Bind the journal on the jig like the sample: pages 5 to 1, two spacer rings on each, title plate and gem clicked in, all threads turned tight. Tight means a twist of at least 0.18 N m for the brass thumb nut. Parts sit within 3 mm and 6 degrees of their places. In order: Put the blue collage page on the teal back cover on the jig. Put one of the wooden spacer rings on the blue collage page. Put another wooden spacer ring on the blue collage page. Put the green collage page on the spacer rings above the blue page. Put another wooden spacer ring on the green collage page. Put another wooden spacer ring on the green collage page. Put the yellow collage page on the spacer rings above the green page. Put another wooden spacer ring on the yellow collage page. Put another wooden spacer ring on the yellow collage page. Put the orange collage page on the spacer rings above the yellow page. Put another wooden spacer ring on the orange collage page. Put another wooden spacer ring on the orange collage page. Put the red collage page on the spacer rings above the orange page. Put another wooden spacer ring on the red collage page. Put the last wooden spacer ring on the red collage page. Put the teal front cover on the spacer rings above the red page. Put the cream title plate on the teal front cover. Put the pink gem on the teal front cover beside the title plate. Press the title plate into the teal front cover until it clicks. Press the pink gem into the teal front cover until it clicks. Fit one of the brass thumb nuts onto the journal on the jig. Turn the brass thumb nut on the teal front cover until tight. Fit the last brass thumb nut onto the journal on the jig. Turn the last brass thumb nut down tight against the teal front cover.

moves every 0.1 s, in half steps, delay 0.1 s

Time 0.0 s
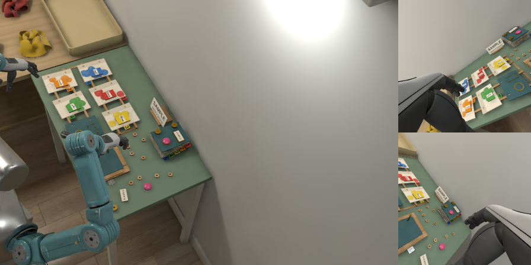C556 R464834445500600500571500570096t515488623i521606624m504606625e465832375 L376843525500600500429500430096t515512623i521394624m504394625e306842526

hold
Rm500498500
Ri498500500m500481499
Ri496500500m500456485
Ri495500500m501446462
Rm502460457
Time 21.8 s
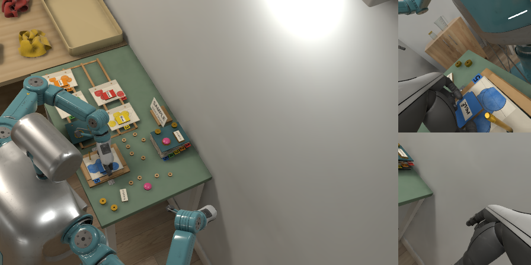C556 R549874404500600500577500564072t515488623i516606624m506544574e511845320 L454914477498600500454499589029t516484607i516422608m506458570e383863531

hold
hold
L504480501t500494500i501505500
L512462500500496500500t501489499i501511500
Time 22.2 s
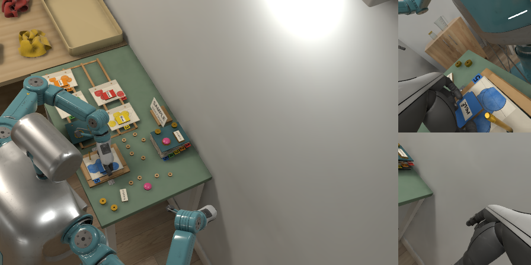C556 R549874404500600500577500564072t515488623i516606624m506544574e511845320 L454913477498600500454499589030t516484607i516422608m506456574e383863531

L543464497500480498500t500498499i500502499
L575476495500466498500t500496498i500504498m500500498
L601488495500456500500t500501500i501504500m500500501
L612494494500450500500t500499501i500504501m500500501e575486479
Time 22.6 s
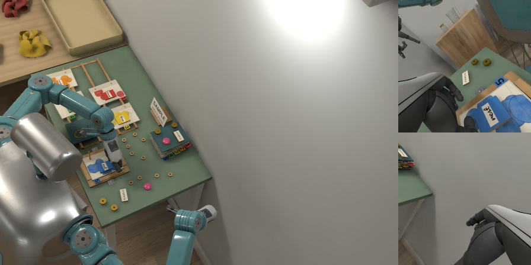C556 R549874404500600500577500564072t515488623i516606624m506544574e511845320 L465907477498600500440499580019t517477606i517429607m506456573e389861531

L616500495500448498500t500497501i500503501
L616504495502448496500t500498500i500501500
L616512495502448498500t501496498i501505498m500500498
L614516494500450498500t500499500i500501500m499500500
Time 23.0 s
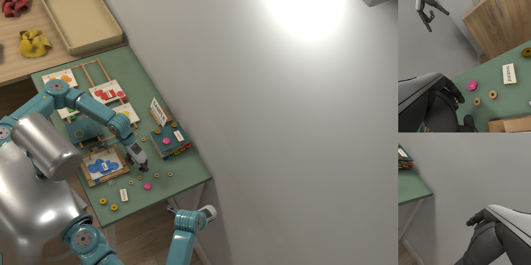C556 R549874404500600500577500564072t515488623i516606624m506544574e511845320 L489907475498600500415499553015t517475606i517433608m506456574e405859525

L596522494501458496500t500498500i500502500m499500500
L569526497502468496500t500500501i499498501m500500501
L538518499502482498500
Li500499500
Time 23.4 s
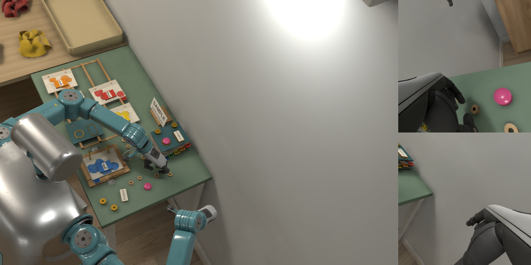C556 R549874404500600500577500564072t515488623i516606624m506544574e511845320 L507911474499600500404499528013t517473606i517434608m506457574e419860515

hold
hold
hold
L499512496
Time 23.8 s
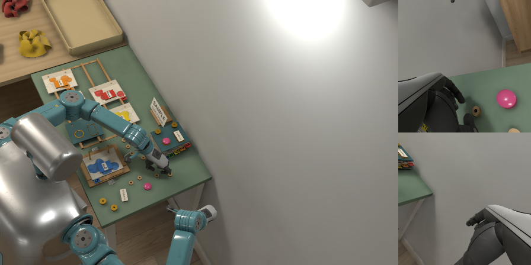C556 R549874404500600500577500564072t515488623i516606624m506544574e511845320 L508912474500600500404500527013t517473607i517433608m506457574e421861514

L499522492
L499528492e500508498
L499526496
L498524500
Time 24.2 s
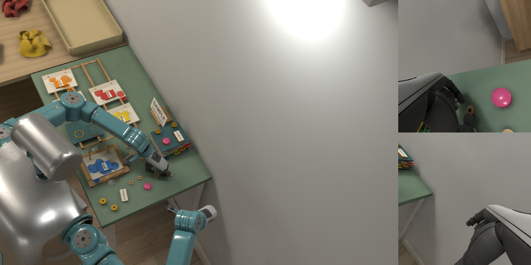C556 R549874404500600500577500564072t515488623i516606624m506544574e511845320 L508916473500600500404500527013t517473607i517433608m506457574e421862514

L500520500
L500514500
hold
hold
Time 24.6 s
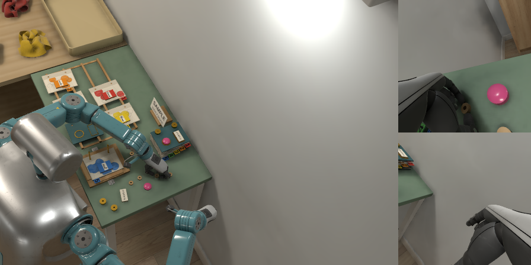C556 R549874404500600500577500564072t515488623i516606624m506544574e511845320 L508919473500600500404500527013t517473606i518434607m506457574e421864513

Lt501497500i500502501
Lt500495500i500504501
Li500504501
Lt500497500i500505500
Li500505500
Lt500498500i500505500
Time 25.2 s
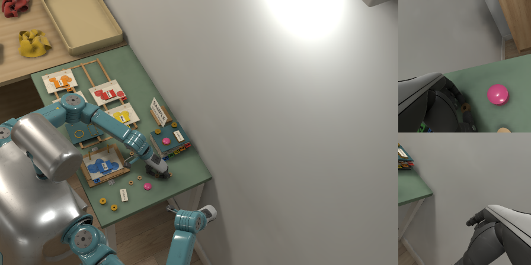C556 R549874404500600500577500564072t515488623i516606624m506544574e511845320 L508919473500600500404500527007t517469607i518438608m506457574e421864513

Lt500501499i500500499
Li500500499m500500498
Lt500499499i500502500m500500497
Lt501498500m500500497
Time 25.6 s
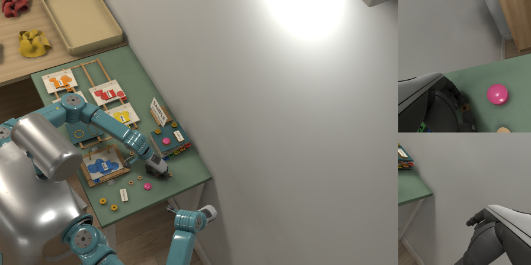C556 R549874404500600500577500564072t515488623i516606624m506544574e511845320 L508919473500600500404500527006t517469606i518439607m506457574e421864513

Lm500500497
hold
hold
L498502502
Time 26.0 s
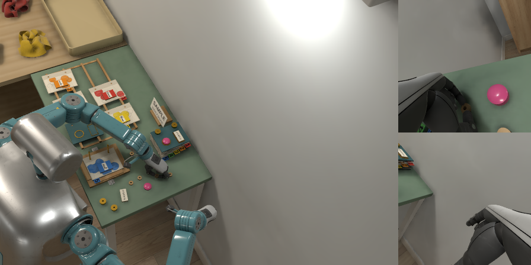C556 R549874404500600500577500564072t515488623i516606624m506544574e511845320 L508919473500600500404500527005t518468606i518440608m506456570e421864513

L498500502
hold
L500500500
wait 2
L500490500
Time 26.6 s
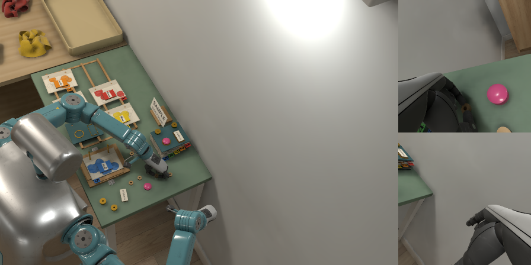C556 R549874404500600500577500564072t515488623i516606624m506544574e511845320 L508919473500600500404500527005t518468606i518440608m506457569e421864513

L496476501500498500500
L479464509500494500500
L457456519500492500500
L436450530500488500500
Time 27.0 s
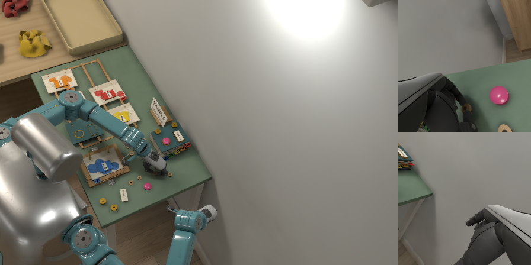C556 R549874404500600500577500564072t515488623i516606624m506544574e511845320 L505914474500600500403500524005t518468606i518440608m506457569e419862515

L421448536500484500500
L411450537500482500500e423468549
L410452539500482500500
L408456539500484502500
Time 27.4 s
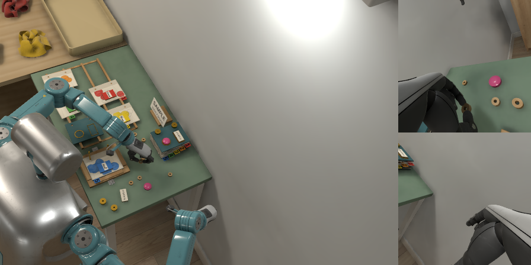C556 R549874404500600501577500564072t515488623i516606624m506544574e511845320 L488903482501600500401501513005t518468606i518440608m506457569e406857525

L408458539500484502500
L406460540498482502500
L406464540500482502500
L415472538500484502500t499499499i500502498e412476513
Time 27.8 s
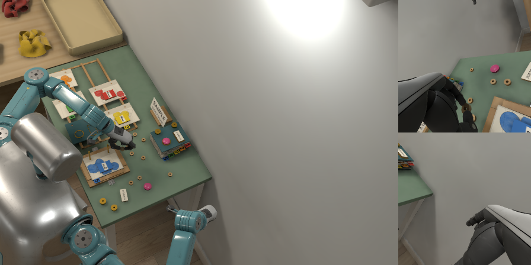C556 R549874404500600501577500564072t515488623i516606624m506544574e511845320 L469894490501600500400501500005t518468606i518440608m506457569e387852532

L427482531500486502500
L453500520500490502500
L479514509
L494514501
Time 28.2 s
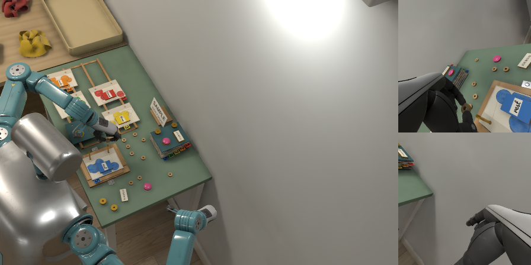C556 R549874404500600501577500564072t515488623i516606624m506544574e511845320 L456892495500600500400500492005t517468606i518440607m506457569e371849534

hold
hold
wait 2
L502510500
L500518500
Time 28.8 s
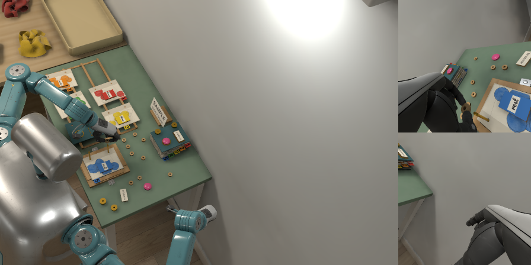C556 R549874404500600500577500564072t515488623i516606624m506544574e511845320 L455893496500600500400500492005t517468606i518440607m506457569e370850534

L500522500
L500520500
L500516500
L500512500
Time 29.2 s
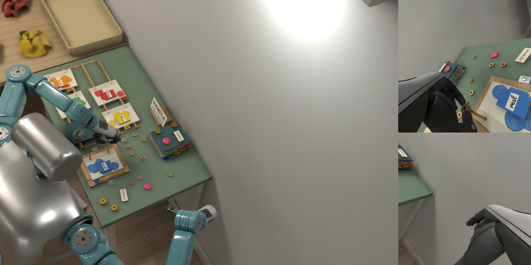C556 R549874404500600500577500564072t515488623i516606624m506544574e511845320 L456897496500600500400500492005t517468606i518440607m506457569e370852534

L500512500
L500510500
L500506500
hold
